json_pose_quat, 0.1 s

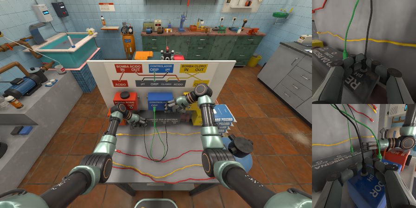R 589 -71 237, 7 71 -70, -3 71 71, 5, tips 0 -12 144, 12 9 145, -12 11 146. L 589 90 68, 7 -57 -82, -2 82 -58, 5, tips 0 12 144, 12 -8 146, -12 -11 146. Base. Head 0 46. Camera 134 0 762, 70 0 -72, 0 -100 0
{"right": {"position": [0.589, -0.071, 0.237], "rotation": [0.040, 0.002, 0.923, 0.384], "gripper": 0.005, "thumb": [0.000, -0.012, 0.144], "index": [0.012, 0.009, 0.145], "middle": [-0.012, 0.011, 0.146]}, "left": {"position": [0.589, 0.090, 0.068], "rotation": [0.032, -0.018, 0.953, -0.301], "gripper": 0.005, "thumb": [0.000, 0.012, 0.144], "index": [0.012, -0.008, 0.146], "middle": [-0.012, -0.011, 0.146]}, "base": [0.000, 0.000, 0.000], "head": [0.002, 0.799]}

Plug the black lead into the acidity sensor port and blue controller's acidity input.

{"right": {"position": [0.594, -0.071, 0.237], "rotation": [0.042, 0.003, 0.923, 0.384], "gripper": 0.000, "thumb": [0.000, 0.019, 0.124], "index": [0.012, -0.016, 0.132], "middle": [-0.012, -0.014, 0.133]}, "left": {"position": [0.594, 0.090, 0.069], "rotation": [0.035, -0.018, 0.953, -0.301], "gripper": 0.000, "thumb": [0.000, -0.018, 0.125], "index": [0.012, 0.017, 0.132], "middle": [-0.012, 0.013, 0.133]}}
